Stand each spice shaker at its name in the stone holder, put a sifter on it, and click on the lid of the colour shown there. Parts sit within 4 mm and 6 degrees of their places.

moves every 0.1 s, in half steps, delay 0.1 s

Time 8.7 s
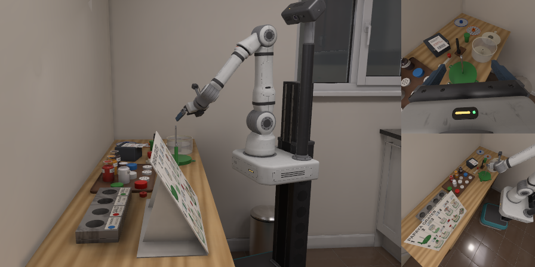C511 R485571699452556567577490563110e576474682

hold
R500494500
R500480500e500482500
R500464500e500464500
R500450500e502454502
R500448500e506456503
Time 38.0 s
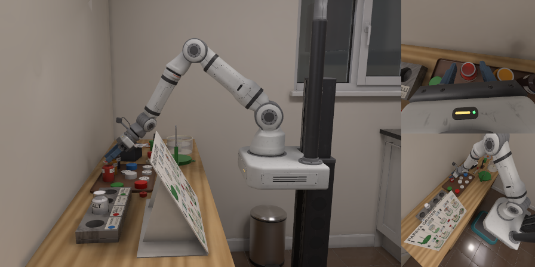C511 R401607624428565476468500595055e498492632

hold
hold
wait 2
R500500500500500500460
R500500500500500500460
R500500500500500500460
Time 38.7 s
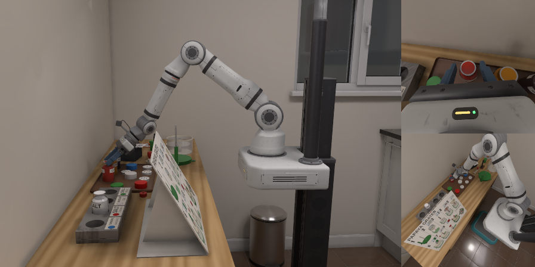C511 R401610624428565476468500595055e496495632

R500500500500500500460
R502500500500500500460
hold
R502496500
R501480494
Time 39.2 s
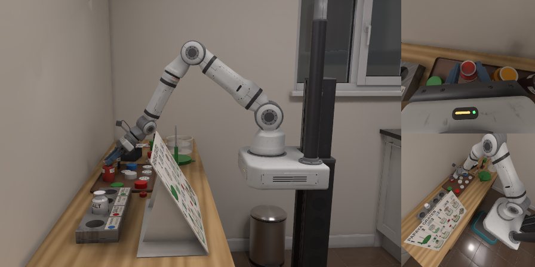C511 R401610624428565476468500595039e496495632

R504460483500498500500
R511450455500486502500
R521450428500474502500
R523462413500466500500
R523474413500464500500
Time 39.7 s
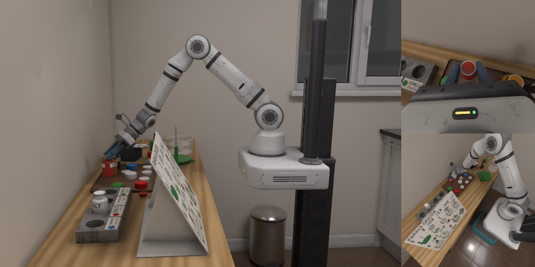C511 R404600613431565468457500590039e501489628

R524482417498464500500
R524488419498464500500
R524488421500462500500
R524490419500462500500
R526492417500462500500
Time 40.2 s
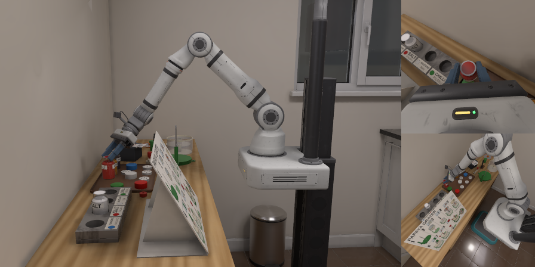C511 R410596592445565448431500572039e502487623

R527494413500464500500
R527496411500468500500
R525500413498474500500
R519508434498484500500
R512514461
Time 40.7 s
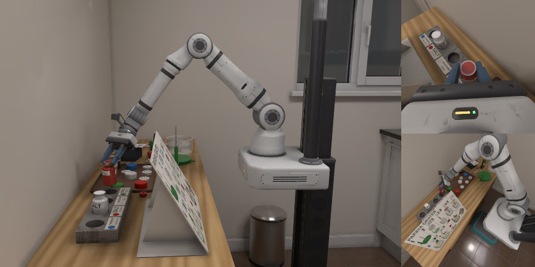C511 R416596570462565435414500550039e501488615

R506510483
hold
R500500500
hold
hold
R502500500
